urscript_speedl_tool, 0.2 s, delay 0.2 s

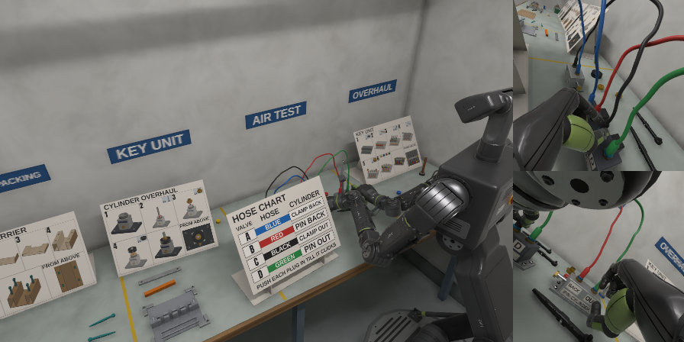R 431 992 1332, -30 72 63, -39 -69 60, 12, tips 18 28 107, 17 66 108, 6 44 74, -10 40 66, -22 39 59. L 218 983 1290, -34 55 76, 92 1 40, 0, tips 17 -36 124, 16 -56 125, 7 -45 62, -10 -43 56, -22 -42 51. Base. Camera 1055, -2 52 85, 100 5 0

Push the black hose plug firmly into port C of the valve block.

speedl(in_tool([0.000, 0.000, 0.000, 0.00, 0.00, 0.00]), a=5) # right
rq_move(224) # right
set_thumb([0.000, 0.000, 0.000]) # right
set_index([0.000, 0.000, 0.000]) # right
set_middle([0.000, 0.000, 0.000]) # right
set_ring([0.000, 0.000, 0.000]) # right
set_little([0.000, 0.000, 0.000]) # right
speedl(in_tool([0.005, 0.001, -0.005, 0.00, 0.00, 0.00]), a=5) # left
rq_move(255) # left
set_thumb([0.000, 0.000, 0.000]) # left
set_index([0.000, 0.000, 0.000]) # left
set_middle([0.000, 0.000, 0.000]) # left
set_ring([0.000, 0.000, 0.000]) # left
set_little([0.000, 0.000, 0.000]) # left
set_base([0.000, 0.000, 0.00])
